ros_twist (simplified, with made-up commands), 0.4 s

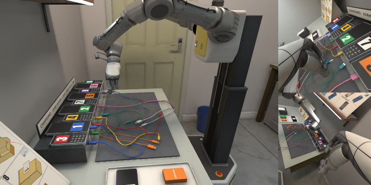R 477 -169 519, -13 12 -98, 72 69 -1, 12, tips 16 31 122, 18 71 124, 7 47 80, -11 44 71. L 647 320 124, 4 4 -100, 11 -99 -3, 0, tips 18 -42 122, 19 -60 123, 7 -49 68, -11 -47 60. Base. Camera 516 1117 487, -1 -91 -41, -100 1 0

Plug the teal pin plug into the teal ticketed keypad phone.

right_twist: {linear: {x: 0.000, y: -0.001, z: 0.000}, angular: {x: 0.00, y: 0.00, z: 0.00}}
right_gripper: {position: 0.012}
right_thumb: {thumb_x: 0.000, thumb_y: 0.000, thumb_z: 0.000}
right_index: {index_x: 0.000, index_y: 0.000, index_z: 0.000}
right_middle: {middle_x: 0.000, middle_y: 0.000, middle_z: 0.000}
right_ring: {ring_x: 0.000, ring_y: 0.000, ring_z: 0.000}
left_twist: {linear: {x: 0.018, y: -0.222, z: 0.067}, angular: {x: -0.03, y: -0.04, z: 0.03}}
left_gripper: {position: 0.000}
left_thumb: {thumb_x: 0.000, thumb_y: 0.000, thumb_z: 0.000}
left_index: {index_x: 0.000, index_y: 0.000, index_z: 0.000}
left_middle: {middle_x: 0.000, middle_y: 0.000, middle_z: 0.000}
left_ring: {ring_x: 0.000, ring_y: 0.000, ring_z: 0.000}
cmd_vel: {linear: {x: 0.000, y: 0.000}, angular: {z: 0.000}}
